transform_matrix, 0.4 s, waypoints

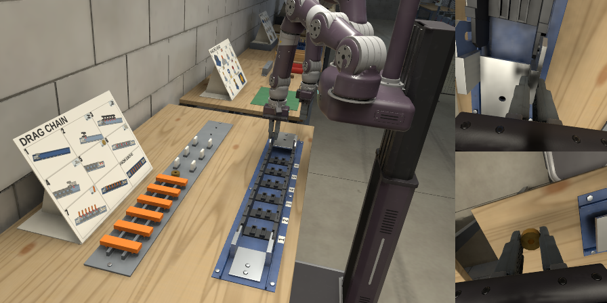R 192 -359 83, 0 0 -100, 11 99 0, 27. L 290 -119 67, -2 1 -100, 100 1 -2, 12. Base. Camera 160 1268 656, 20 -88 -44, -97 -25 7
right matrix: -0.994 0.106 0.001 0.192 0.106 0.994 -0.003 -0.359 -0.001 -0.003 -1.000 0.083; gripper: 0.027
left matrix: -0.007 1.000 -0.017 0.290 1.000 0.007 0.008 -0.119 0.008 -0.017 -1.000 0.067; gripper: 0.012
base: 0.000 0.000 0.000

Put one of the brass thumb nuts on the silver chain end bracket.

right matrix: -0.994 0.106 0.001 0.192 0.106 0.994 -0.003 -0.360 -0.001 -0.003 -1.000 0.083; gripper: 0.017
left matrix: -0.006 1.000 -0.006 0.290 1.000 0.006 -0.002 -0.119 -0.002 -0.006 -1.000 0.043; gripper: 0.000
